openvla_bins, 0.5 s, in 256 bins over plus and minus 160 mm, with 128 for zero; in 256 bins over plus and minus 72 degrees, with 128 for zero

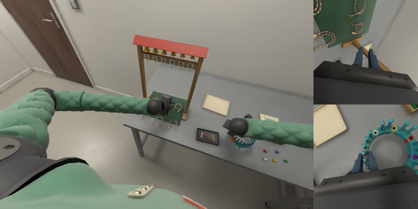R 458 151 825, 35 22 91, 75 52 -42, 17. L 102 -1 867, 57 -7 82, 23 -94 -24, 16. Head 17 51. Camera 825, 0 -62 -78

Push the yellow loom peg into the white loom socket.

120 71 145 128 89 78 0 155 152 116 126 122 146 37 128 128
